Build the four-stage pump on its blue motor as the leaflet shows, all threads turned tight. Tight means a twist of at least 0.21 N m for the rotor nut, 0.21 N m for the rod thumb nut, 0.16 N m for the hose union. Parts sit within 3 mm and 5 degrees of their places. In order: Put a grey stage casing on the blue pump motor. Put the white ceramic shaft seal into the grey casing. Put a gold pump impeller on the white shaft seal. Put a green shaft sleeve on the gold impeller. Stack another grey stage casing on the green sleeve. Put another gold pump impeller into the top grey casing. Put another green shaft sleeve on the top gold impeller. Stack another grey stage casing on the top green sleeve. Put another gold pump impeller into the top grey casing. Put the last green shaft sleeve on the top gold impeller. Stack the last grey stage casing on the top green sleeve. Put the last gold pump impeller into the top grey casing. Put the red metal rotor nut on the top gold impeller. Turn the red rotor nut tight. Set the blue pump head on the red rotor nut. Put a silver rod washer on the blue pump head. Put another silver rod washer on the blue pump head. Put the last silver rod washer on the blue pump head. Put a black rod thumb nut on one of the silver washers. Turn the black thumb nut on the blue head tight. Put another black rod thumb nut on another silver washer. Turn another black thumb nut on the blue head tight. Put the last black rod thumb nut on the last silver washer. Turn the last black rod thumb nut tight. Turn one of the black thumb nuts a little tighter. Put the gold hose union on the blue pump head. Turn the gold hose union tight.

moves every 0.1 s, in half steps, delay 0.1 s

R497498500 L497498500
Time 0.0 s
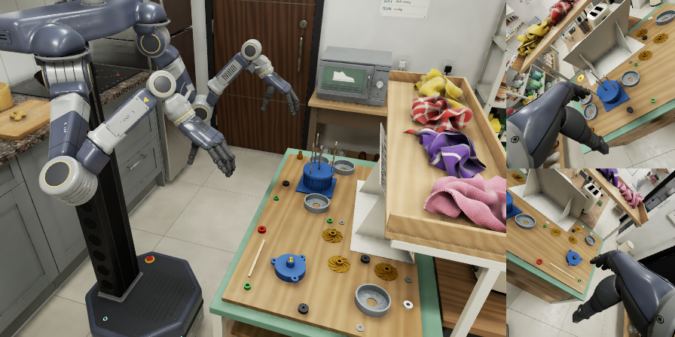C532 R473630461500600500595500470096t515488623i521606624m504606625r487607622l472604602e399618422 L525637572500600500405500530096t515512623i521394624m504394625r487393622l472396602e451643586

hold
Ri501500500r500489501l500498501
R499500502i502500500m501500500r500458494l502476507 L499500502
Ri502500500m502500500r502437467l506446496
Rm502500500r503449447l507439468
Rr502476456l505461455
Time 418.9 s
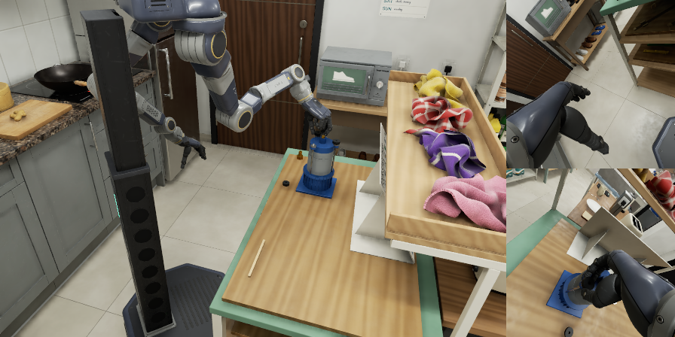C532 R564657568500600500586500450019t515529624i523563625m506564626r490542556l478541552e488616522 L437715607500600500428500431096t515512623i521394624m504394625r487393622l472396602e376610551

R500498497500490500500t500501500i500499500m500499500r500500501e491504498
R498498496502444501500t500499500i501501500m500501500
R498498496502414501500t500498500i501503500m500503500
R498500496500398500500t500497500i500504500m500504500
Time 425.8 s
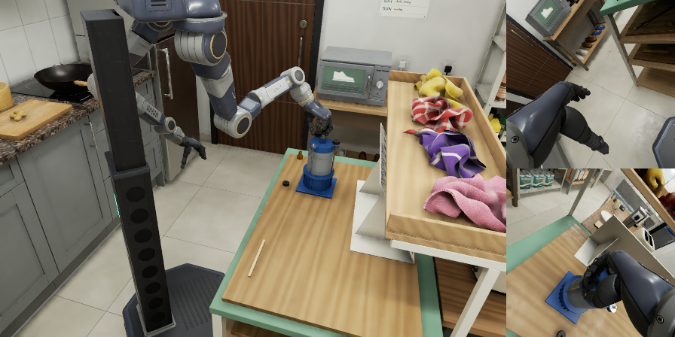C532 R564657567500600500593501464019t513530624i524564625m506564625r490541557l479541553e488618520 L437715607500600500428500431096t515512623i521394624m504394625r487393622l472396602e376611551

R498496499500542500500
R500496497500518500500t506514496i498493498m500494498r499501499
Rt506512497m500495498r500501499l500500499
Rt506514496m499494498
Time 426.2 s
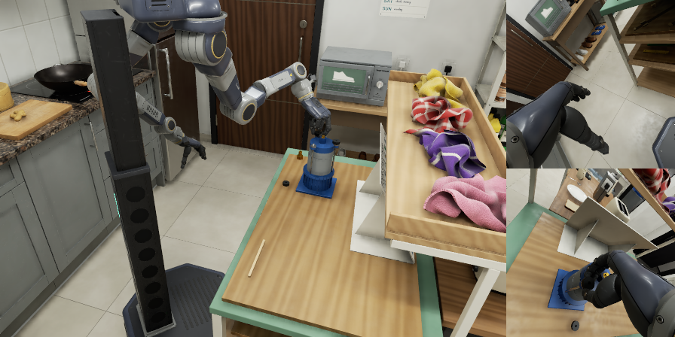C532 R564657567500600500581500441019t514529624i524564625m506563625r490542556l478542551e490614524 L437715607500600500428500431096t515512623i521394624m504394625r487393622l472396602e376610551

R498498499t506516495i499491497m499494497
Rt505517495m499493497
Rt504512497i499493498m500495498
Rt501503500i499498500m500499500
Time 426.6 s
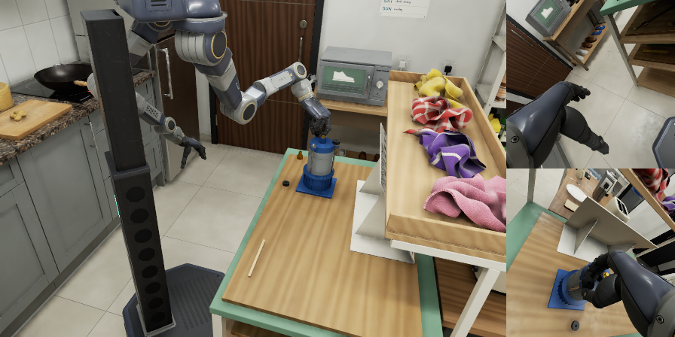C532 R564657567500600500581500441019t515529624i524564625m505563625r490543556l478542551e490614524 L437715607500600500428500431096t515512623i521394624m504394625r487393622l472396602e376610551

R500498497500494500500t500499500i499501500m500501500
R498498499500480500500t500498500i499502500m500503500
R498498499500462500500t500497500i500503500m500503500
R500498497500438500500
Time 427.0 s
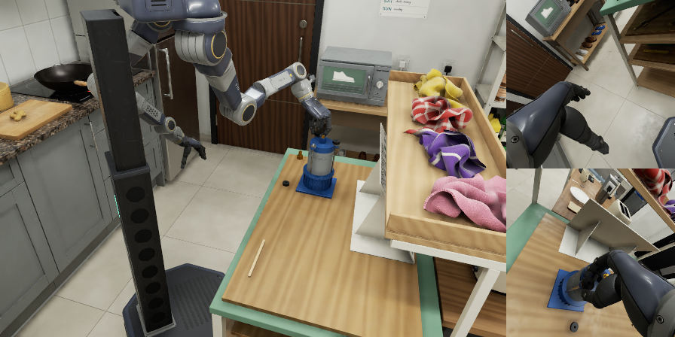C532 R564657567500600500587500450024t514527624i523567626m505565625r490543556l478542551e488617521 L437715607500600500428500431096t515512623i521394624m504394625r487393622l472396602e376610551

R498500496502422501500m500501500
R498500496502418501500m501501500r500499502l500499501
R500498497501420498500r500499504l501497503
R500498497501434498500t501500500l500499504
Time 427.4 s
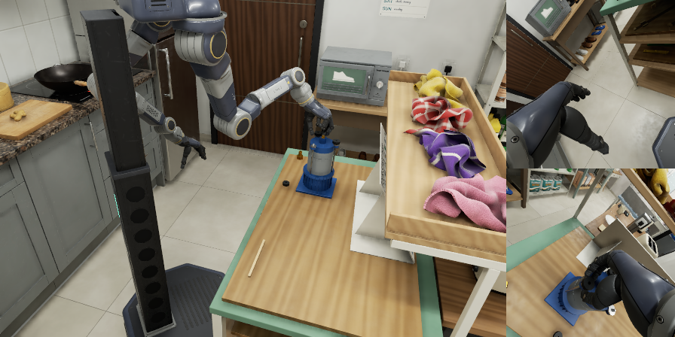C532 R564657567499600500600501505027t514525624i524568626m506567625r490542557l478541551e484624509 L437715607500600500428500431096t515512623i521394624m504394625r487393622l472396602e376610551

R498500499500454500500m500501500r500499506l501499503
R497500497500478500500l501500506
Rr500499505
R498500499500500500500r500499503
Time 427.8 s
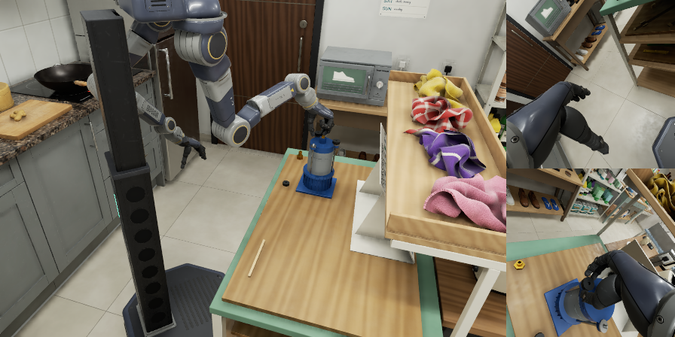C532 R564657567500600500594500533028t515525624i524568626m506568625r490541563l479539557e484625506 L437715607500600500428500431096t515512623i521394624m504394625r487393622l472396602e376611551

R498500499t500505500i500494500m500495500
Rr500500501
Rt500505500i500493500m500495500
Rt500502499i500498499m500499499
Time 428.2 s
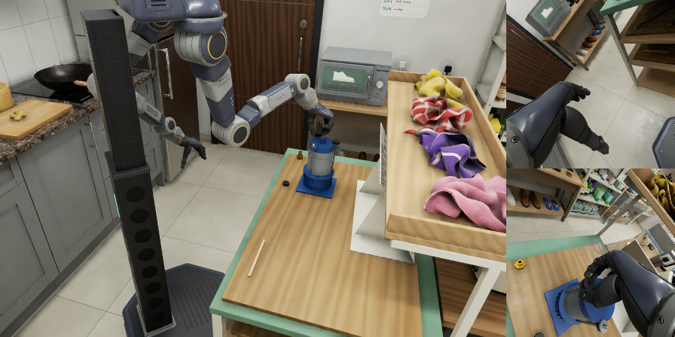C532 R564657567500600500594500533022t515528625i524564626m506565626r490540566l479539559e484625506 L437715607500600500428500431096t515512623i521394624m504394625r487393622l472396602e376610551

Rt501513496i499493497m500495497r500500498l500500499
Rt502524492i498489496m500490496r500500497l500500497
R497498497500506500500t503529489i497486495m499487495
R498498499500528500500r500500497
R500498497500552500500i497485495r500500497l501501498
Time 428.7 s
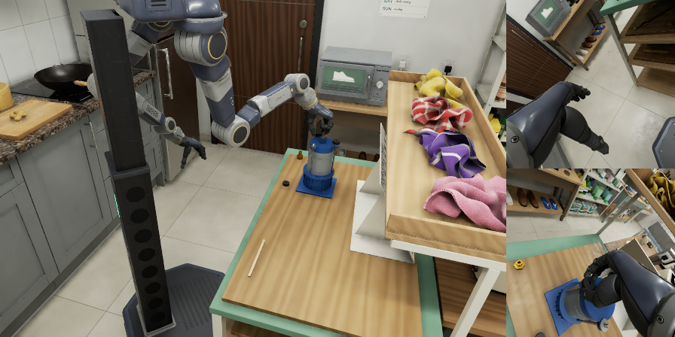C532 R564657568500600500597500524018t514530624i524563625m506564625r490540563l479539557e484625507 L437715607500600500428500431096t515512623i521394624m504394625r487393622l472396602e376610551

R500498497500562500500m500487495l501501498
R500498497500564500500r500500497l501501498
R499498494500564500500l500500498
R499498494500564500500t507527490m500486494r500501497l500500498
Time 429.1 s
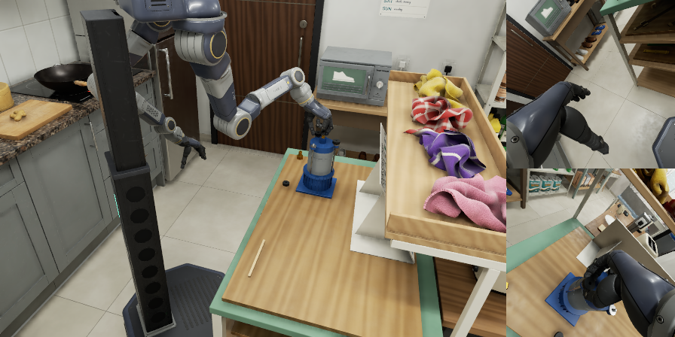C532 R564657568500600500597500477018t512530624i524562625m506564625r490540559l479540554e486621515 L437715607500600500428500430096t515512623i521394624m504394625r487393622l472396602e376610551

R499498494500564500500
R498498496500558500500t508527490l500501498
R498498496500534500500
Rr499501499
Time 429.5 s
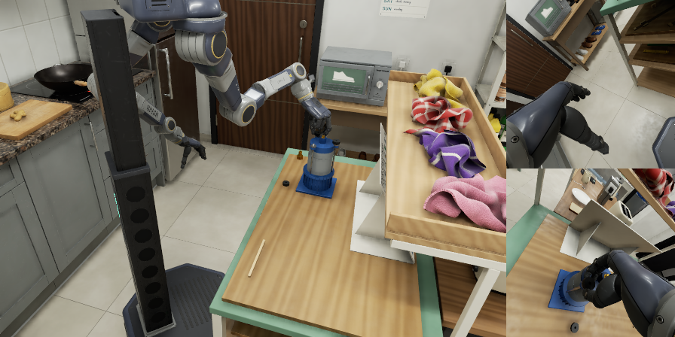C532 R564657568500600500582500442018t512530624i524562625m506564625r490541557l479541552e490615524 L437715607500600500428500431096t515512623i521394624m504394625r487393622l472396602e376610551

R497498495500502500500
hold
R498498496t508527489r500501499
hold
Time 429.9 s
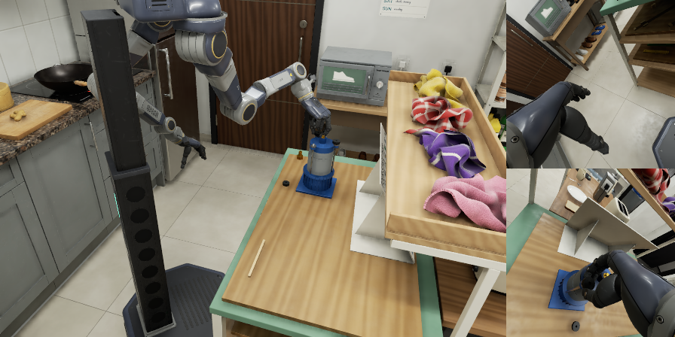C532 R564657568500600500581500441018t514530624i524562625m506564625r490542557l478541551e490615524 L437715607500600500428500431096t515512623i521394624m504394625r487393622l472396602e376610551

Rt505520494i498490497m499490496
Rt501506499i499497499m500497499
R498498496500496500500t499499500i500501500m500501500r500499500
R498498496500480500500t500498500i500502500m500502500
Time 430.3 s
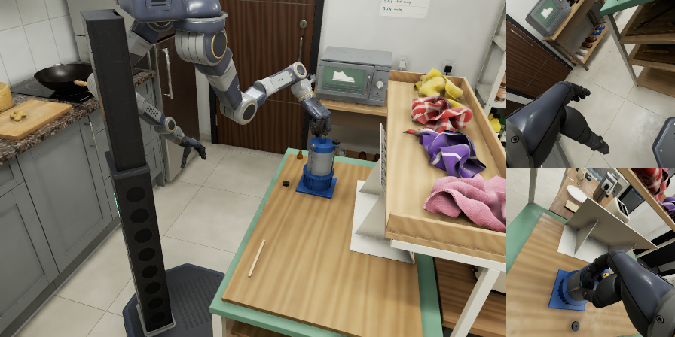C532 R564657568500600500582499442021t514528624i524563626m506565625r490542556l478541551e489615524 L437715607500600500428500431096t515512623i521394624m504394625r487393622l472396602e376610551

R498498496502460501500t500497500i500503500m500503500
R500498497502438501500t500497500i500503500m500504500
R498498499500422500500i500503500m500503500
R498498499500416500500m501500500
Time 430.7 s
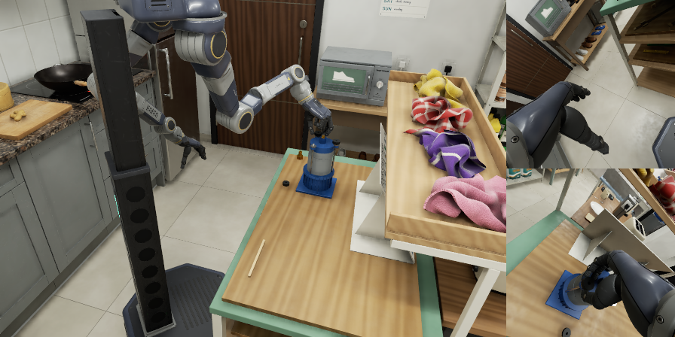C532 R564657567500600500598500482028t514525624i524567626m506569625r490541556l478541551e486621514 L437715607500600500428500431096t515512623i521394624m504394625r487393622l472396602e376610551

R500500497501420498500m500499500r500499502l500500502
R500500497501436498500t501500500r500499506l500499503
R498498499500456500500i499500500l501497504
R498498499500476500500l501498505
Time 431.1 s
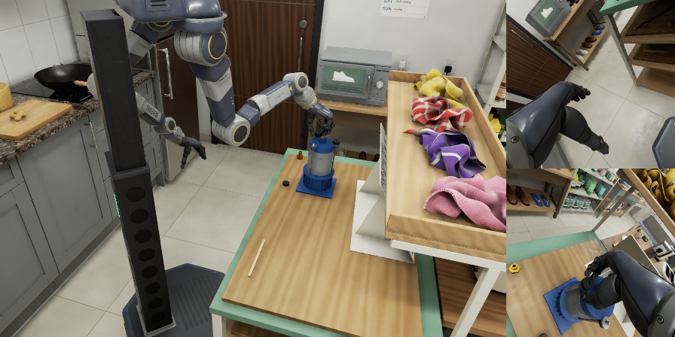C532 R564657567500600500595500530028t514525624i524568626m506568625r490540561l478540554e484625506 L437715607500600500428500431096t515512623i521394624m504394625r487393622l472396602e376611551

Rr500500502l500500503
Rr500500502l500500503
Rt501505500i500494500m500495500r500500503l500500503
Rr500500503
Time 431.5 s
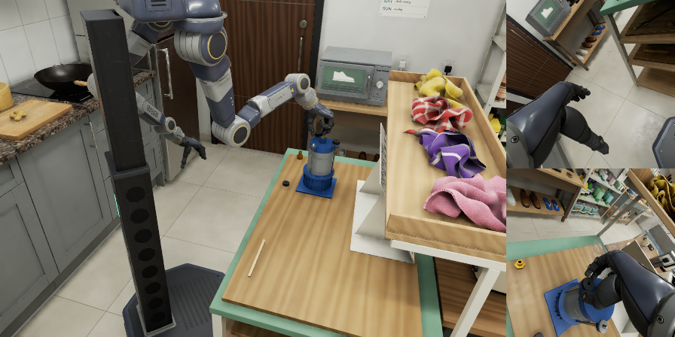C532 R564657567500600500594500533026t515526624i523567626m506567625r490540564l479539559e484625505 L437715607500600500428500431096t515512623i521394624m504394625r487393622l472396602e376610551

Rt500505500i500494500m500495500
Rt500502499i500498499m500499499
Rt501513496i499493497m500495497r500500498l500500498
Rt502523492i498489496m500490495r500500497l501500497
R498498499500506500500t503528489i498486495m499487494
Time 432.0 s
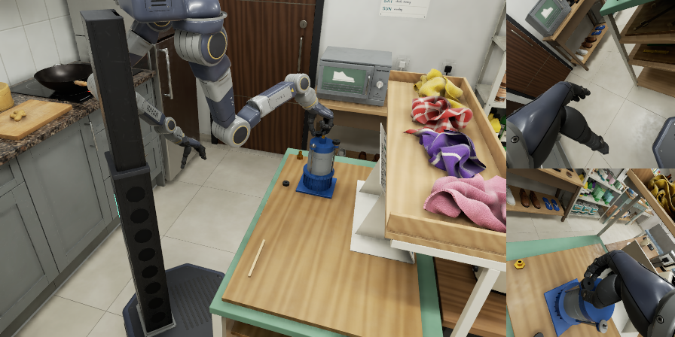C532 R564657567500600500594500533020t515529624i524563625m506564625r490540564l479539558e484625505 L437715607500600500428500431096t515512623i521394624m504394625r487393622l472396602e376610551

R498498499500530500500t503527490m499488495r500500497l501501497
R498498499500552500500m499487495r500500497e496490530
R500498497500562500500l500500498
R500498497500564500500r500500497l500500498
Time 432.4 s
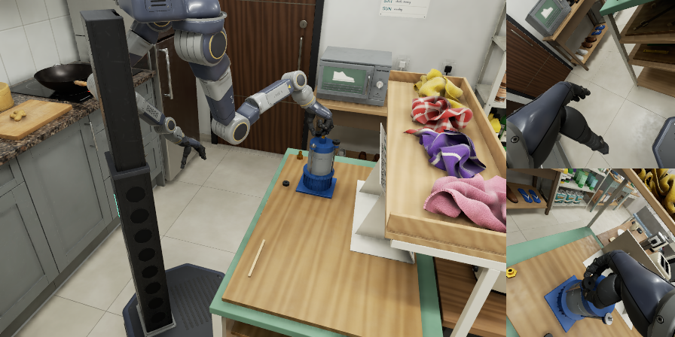C532 R564657568500600500600500501018t511530623i525562625m506564625r490540561l479540555e484623511 L437715607500600500428500430096t515512623i521394624m504394625r487393622l472396602e376611551

R501498496500564500500t509526491l500500498
R499498494500564500500
R498498496500564500500r500501498l500501498
R498498496500558500500t511526490i497487496
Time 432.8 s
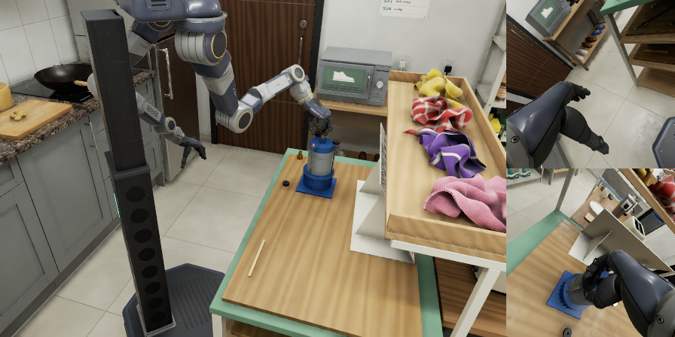C532 R564657568500600500589500455017t510531623i525562625m506564625r490540559l479540553e487617521 L437715607500600500428500430096t515512623i521394624m504394625r487393622l472396602e376610551

R499498494500534500500
R498498493500512500500t513526490r499501499l500501499
hold
hold
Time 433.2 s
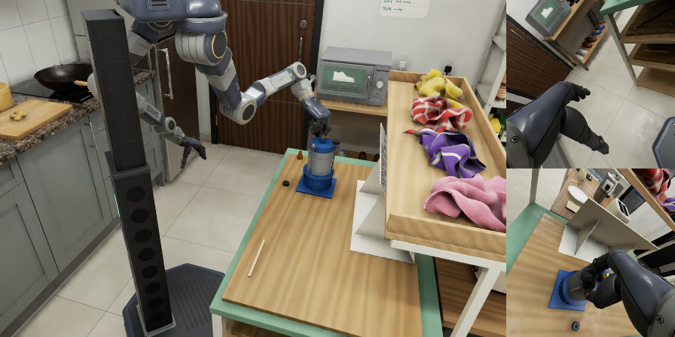C532 R564657568500600500581500442017t510531623i526561625m506564625r490541557l478541552e489615524 L437715607500600500428500431096t515512623i521394624m504394625r487393622l472396602e376610551

R498498496500500500500t514526490i496486495r500501499
hold
hold
Rt515526489r500501499
R498498496500500500500
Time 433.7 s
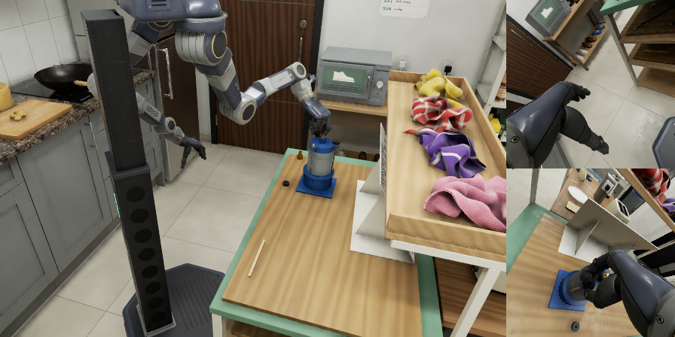C532 R564657568501600500582499442017t510531623i526561625m506564625r490542556l478542551e489615524 L437715607500600500428500431096t515512623i521394624m504394625r487393622l472396602e376610551

hold
R500498497t515526490i495485494
hold
Rt513524491i496486494m500488495
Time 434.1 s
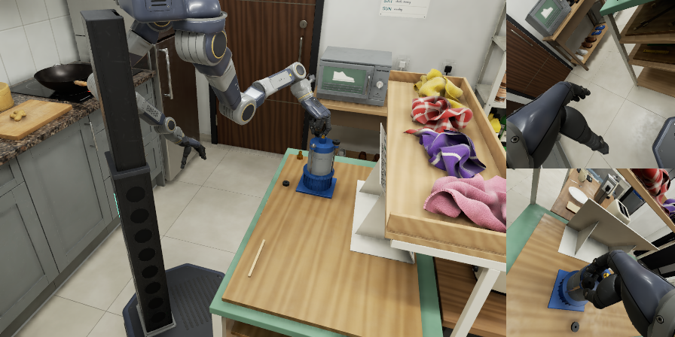C532 R564657568501600499582499443017t512531623i525562625m506564625r490543556l478542551e489615524 L437715607500600500428500431096t515512623i521394624m504394625r487393622l472396602e376610551

R498498496t505511497i499493498m500495498
R499498494502502501500t499500500i501500500m500501500
R498498496502490501500t499499500i501502500m500502500
R498498496500472500500t499498500i500503500m500503500
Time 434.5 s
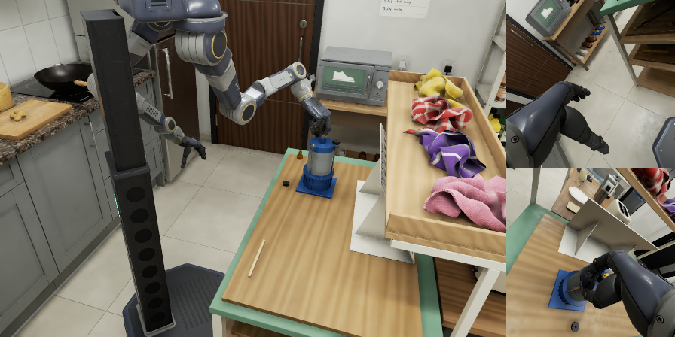C532 R564657568500600500582500443020t512529624i526563626m505565625r490543556l478542551e489615523 L437715607500600500428500431096t515512623i521394624m504394625r487393622l472396602e376610551

R498498496500450500500t500497499i500504500m500504500
R498498496500430500500
R500500497500418500500m500501500
R500500497500416500500t501499500i500502500m500499500r500499502l500499501
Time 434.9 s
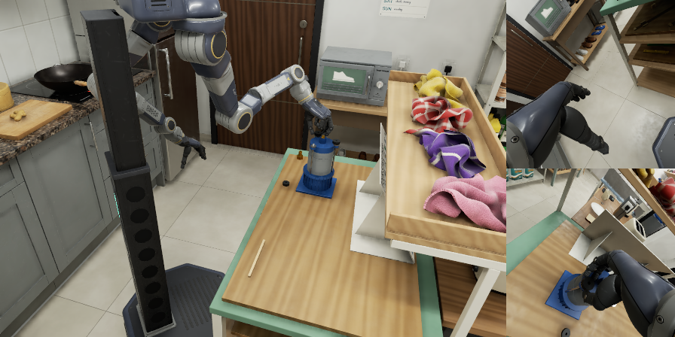C532 R564657567500600500599500483027t512526623i526567626m505569625r490543556l478542551e485622513 L437715607500600500428500431096t515512623i521394624m504394625r487393622l472396602e376610551

R500498497501428498500t502500501i499502500r500498504
R498498499501446498500t502500501i498501500m501500500l501498505
R498498499500468500500t502500501r500499506l501499504
hold
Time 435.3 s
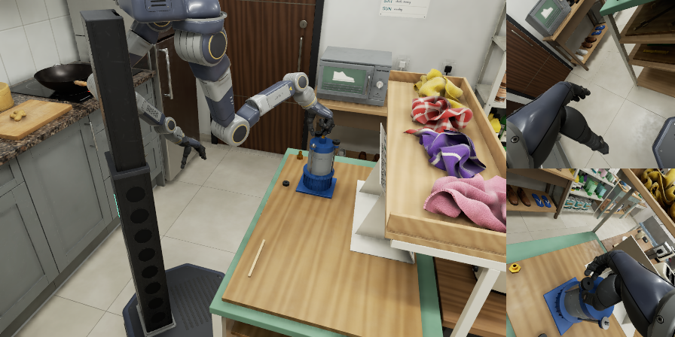C532 R564657567500600500595500531028t513525624i524568626m506568625r490541560l478540554e484625506 L437715607500600500428500431096t515512623i521394624m504394625r487393622l472396602e376611551

Rr500500504l500500502
Rt501501500i500498500m500499500r500500504l500499504
Rt501505500i500495500m500496500
Ri500495500
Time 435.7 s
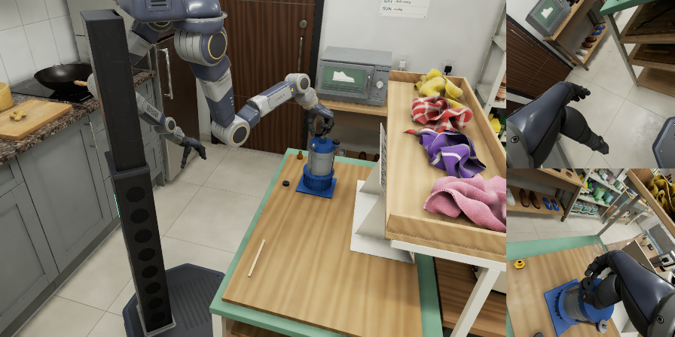C532 R564657567500600500594500533027t515526624i524567626m506568625r490540565l478539559e484625506 L437715607500600500428500431096t515512623i521394624m504394625r487393622l472396602e376611551

Rt500504500i500494500m500496500
Rt500499500i500499500m500495500
Rt501508498i499495498m500497499r500500499l501500499
Rt502519494i498490497m500493497r500500497l501501498
Rt502525492i498488496m499491496l501500497
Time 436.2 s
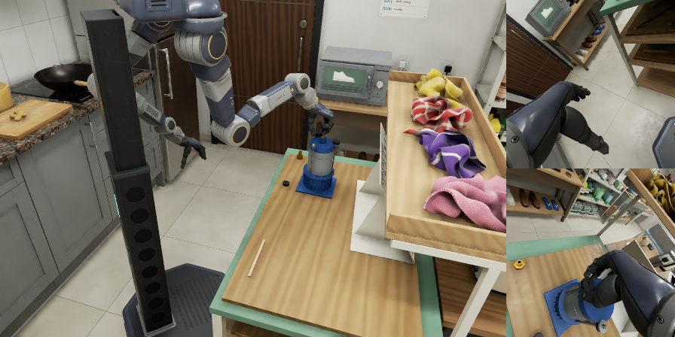C532 R564657567500600500594500533022t515527625i524564626m506564626r490541566l479539560e484625506 L437715607500600500428500431096t515512623i521394624m504394625r487393622l472396602e376611551

Rt502520494i498490497m499493497r500500497l501500497
R498498499500518500500t502520494i498489497m500492497r500500497l501500497
R498500499500544500500r500500497
R500500497500560500500t503520493i498488496m500491496r500500497l500500498
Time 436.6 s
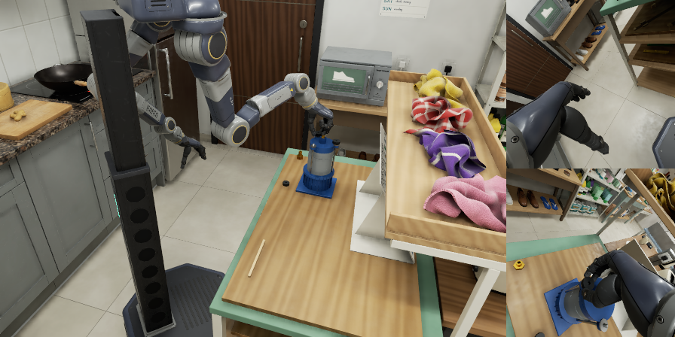C532 R564657567500600500597500523019t513530624i524564626m506564625r490540562l480539556e484625508 L437715607500600500428500431096t515512623i521394624m504394625r487393622l472396602e376611551

R500498497500564500500t506523492i498488496m499490496r500500497l500500498
R500498497500564500500t508525491i498487495m499489495l500500498
R500498497500564500500t511527490i497486495m499487494r500501497l500501498
R498498496500564500500t513527490
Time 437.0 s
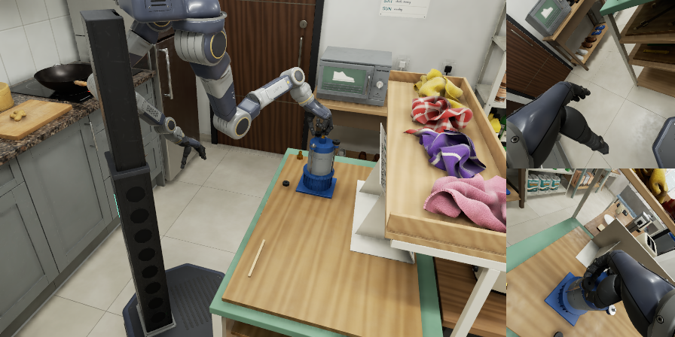C532 R564657568500600500597500476017t507531623i524561625m506564625r490540559l479539553e486620517 L437715607500600500428500430096t515512623i521394624m504394625r487393622l472396602e376611551

R498498496500564500500t516527490i497488496l500501499
R498498496500546500500t517527490r499501499l500501499
R498498496500520500500
Rt518527489l500501499
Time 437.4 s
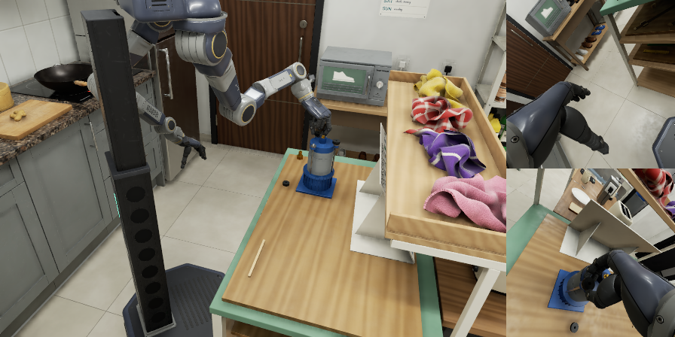C532 R564657568500600500582500442017t507531623i524561625m506564625r490542557l479541551e489615524 L437715607500600500428500431096t515512623i521394624m504394625r487393622l472396602e376610551

Rt519527489r500501499
hold
R498498496
Rt514525491m500488495
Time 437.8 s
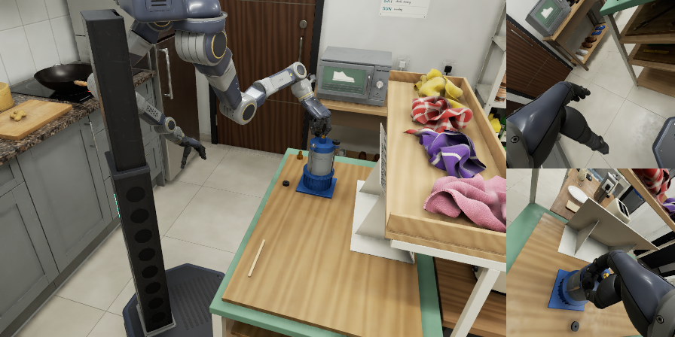C532 R564657568500600500582500442017t508531623i524562625m506564625r490542556l478542551e489615524 L437715607500600500428500431096t515512623i521394624m504394625r487393622l472396602e376610551

Rt508511497i499494498m500494498
Rt500499500i499500500m499500500
R498498496500500500500t500498500i500502500m499502500
R497498497500498500500t501498500i500503500m500503500
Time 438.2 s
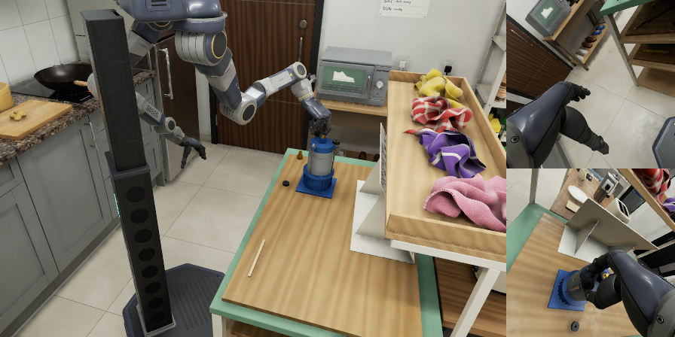C532 R564657567500600500582500442019t507529623i524563625m506565625r490542556l478542551e489615524 L437715607500600500428500431096t515512623i521394624m504394625r487393622l472396602e376610551

Rt501497500i500504500m500504500
R498498499500498500500t503494500i500507500m500506500r500499502l500499502
Rt505495501i499506500m500503500r500499504l500499503
Rt505497501r500497505l501498506
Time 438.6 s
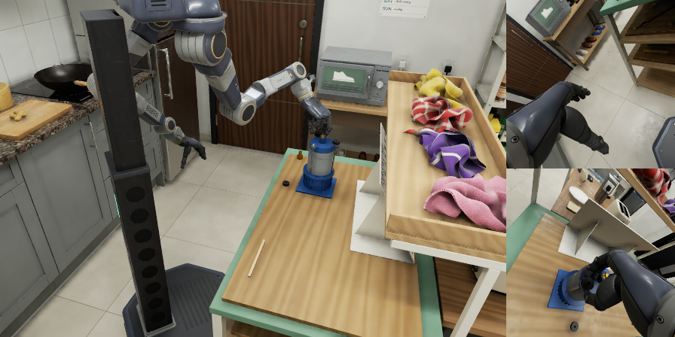C532 R564657567500600500583500444032t510524623i524570625m506571625r490542558l478541552e489615524 L437715607500600500428500431096t515512623i521394624m504394625r487393622l472396602e376610551

Rt504499501r500499506l500499504
Rt503500500
Rt502502500i500498500m500499500r500500504l500500504
Rt502504500l501500503
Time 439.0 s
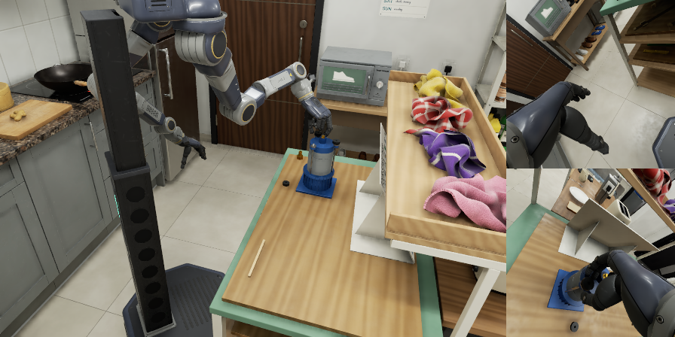C532 R564657567500600500583500444032t514523624i524571625m506570625r490540564l478540557e489615524 L437715607500600500428500431096t515512623i521394624m504394625r487393622l472396602e376610551

R500498497t501500500i500499500r500500502
Rt500504500i500495500m500496500
Rt500504500i500495500
R498500496t500504500i500495500m500496500
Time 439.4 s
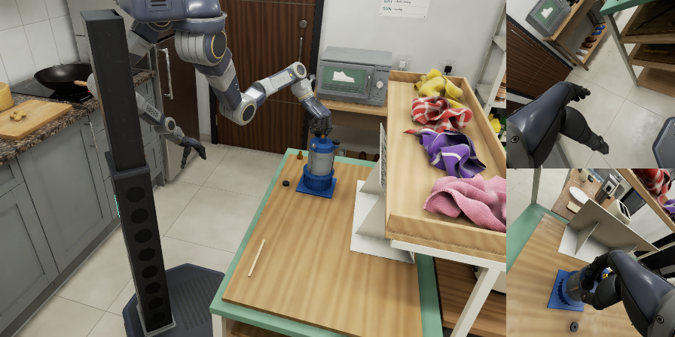C532 R564657567500600500583500444026t515526624i524567625m506568625r490540566l479540559e489615524 L437715607500600500428500431096t515512623i521394624m504394625r487393622l472396602e376610551

Rt500499500i500495500m500496500
Ri500495500m501496500
R500500497t500501500i500499500m501500500
Rt500507499i499498499m500499499r500500499l500500499
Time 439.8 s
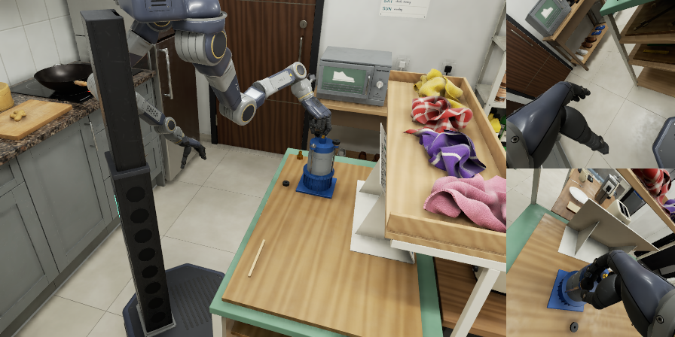C532 R564657567500600500583500443023t515526624i524563626m507564625r490540566l479540559e489615524 L437715607500600500428500431096t515512623i521394624m504394625r487393622l472396602e376610551

Rt500508498r500500497l500500497
R498498499500482500500t500508498i499497499m500498499
R500498497500458500500r500500497
R500498497503444500500t500506499i500496499m500497499r500500497l501501498
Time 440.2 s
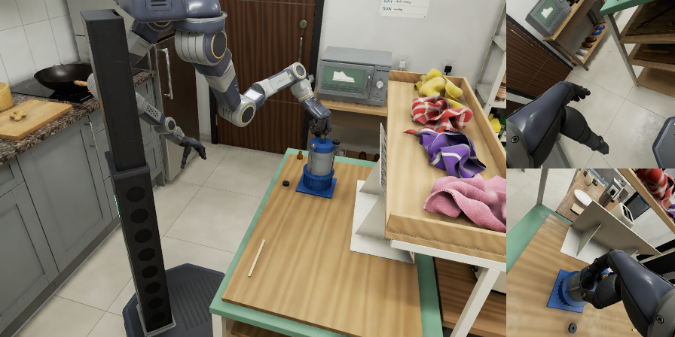C532 R564657567500600499590500457021t516528624i523564626m506564625r490540563l479540557e488618520 L437715607500600500428500431096t515512623i521394624m504394625r487393622l472396602e376610551

R498498496503442500500l501501498
R498498496500458500500t497506499r500501498l500501498
R500498497500482500500
Rt497505499m500499500r500501499
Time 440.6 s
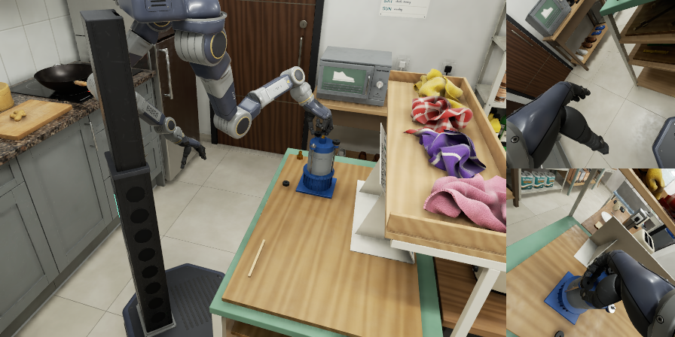C532 R564657567500600500599500485021t516528624i524564626m506563624r490541560l478541554e485622514 L437715606500600500428500431096t515512623i521394624m504394625r487393622l472396602e376610551

Rt498506499
Rr500501499
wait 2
R498500499500498500500t500502500i500498500
Rt500499500i500501500m500501500r500499500
